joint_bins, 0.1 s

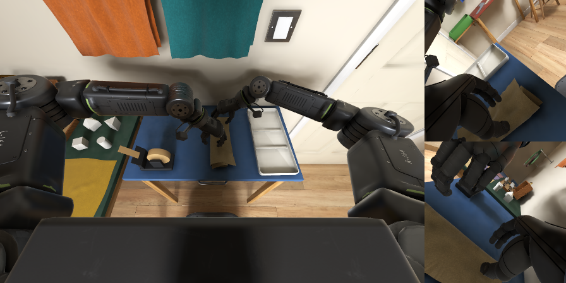R joints 72 38 -83 91 109 -51 -50, 507 -38 877, 0 16 -99, 0 99 16, 32, tips 13 17 104, 20 61 105, 5 61 105, -8 34 55, -18 33 49. L joints 88 35 -99 119 88 -51 -8, 387 0 903, 1 9 -100, 0 100 9, 32, tips 12 -17 104, 20 -61 106, 6 -62 106, -8 -34 55, -18 -33 50. Torso joints 682. Base. Head 0 58. Camera 123 0 1337, 53 0 -85, 0 -100 0

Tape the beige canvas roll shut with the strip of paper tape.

127 131 130 131 130 129 127 102 128 128 128 128 128 128 128 128 128 128 128 128 128 128 128 128 138 132 132 136 128 120 102 128 128 128 128 128 128 128 128 128 128 128 128 128 128 128 128 128 128 128 128 128
